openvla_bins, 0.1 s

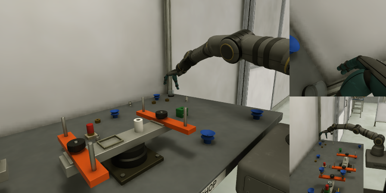R 158 -67 999, 3 85 53, -70 -36 62, 81, tips 12 -9 104, 18 87 105, 4 88 105. Base. Camera 247, -6 -97 -23

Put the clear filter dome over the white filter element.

128 135 129 128 128 128 197 128 130 128 128 125 128 128 125 128 128 128 128
